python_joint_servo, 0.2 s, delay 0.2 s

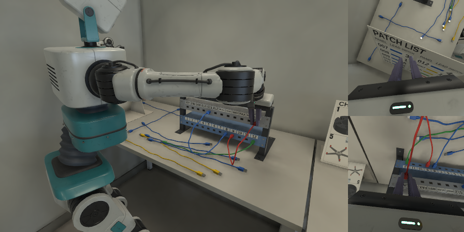R joints 95 56 -100 82 -92 56 12, 641 -346 181, 48 13 -87, -26 97 0, 13. L joints 139 90 -121 87 -77 94 135, 414 525 269, 24 -24 -94, -70 -71 0, 23. Torso joints 344. Base. Camera -152 -754 530, 58 73 -36, 78 -62 0
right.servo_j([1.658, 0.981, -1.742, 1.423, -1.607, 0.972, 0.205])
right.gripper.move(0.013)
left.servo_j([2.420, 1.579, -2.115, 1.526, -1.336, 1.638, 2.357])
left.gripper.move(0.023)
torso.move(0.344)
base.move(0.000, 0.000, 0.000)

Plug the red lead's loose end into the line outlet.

right.servo_j([1.647, 0.948, -1.736, 1.378, -1.603, 0.961, 0.194])
right.gripper.move(0.000)
left.servo_j([2.418, 1.575, -2.117, 1.522, -1.333, 1.635, 2.356])
